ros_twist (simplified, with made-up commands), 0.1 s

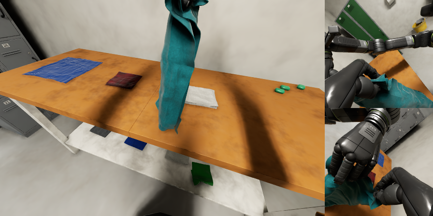R 548 -146 1248, 14 4 -99, 52 84 11, 0, tips 16 41 125, 19 55 126, 4 50 126, -13 47 122, -27 49 110. L 453 -89 1223, 0 -25 -97, 40 89 -23, 0, tips 8 -47 121, 20 -53 126, 3 -59 127, -13 -48 121, -28 -50 109. Head -10 30. Camera 204 -17 1213, 71 -15 -69, -16 -99 4

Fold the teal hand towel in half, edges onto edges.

right_twist: {linear: {x: 0.060, y: 0.102, z: -0.122}, angular: {x: 0.14, y: 0.14, z: 0.00}}
right_gripper: {position: 0.000}
right_thumb: {thumb_x: 0.000, thumb_y: 0.000, thumb_z: 0.000}
right_index: {index_x: 0.000, index_y: 0.000, index_z: 0.000}
right_middle: {middle_x: 0.000, middle_y: 0.000, middle_z: 0.000}
right_ring: {ring_x: 0.000, ring_y: 0.000, ring_z: 0.000}
right_little: {little_x: 0.000, little_y: 0.000, little_z: 0.000}
left_twist: {linear: {x: 0.057, y: 0.096, z: -0.123}, angular: {x: 0.11, y: 0.19, z: 0.00}}
left_gripper: {position: 0.000}
left_thumb: {thumb_x: 0.000, thumb_y: 0.000, thumb_z: 0.000}
left_index: {index_x: 0.000, index_y: 0.000, index_z: 0.000}
left_middle: {middle_x: 0.000, middle_y: 0.000, middle_z: 0.000}
left_ring: {ring_x: 0.000, ring_y: 0.000, ring_z: 0.000}
left_little: {little_x: 0.000, little_y: 0.000, little_z: 0.000}
head: {pan: 0.00, tilt: 0.00}
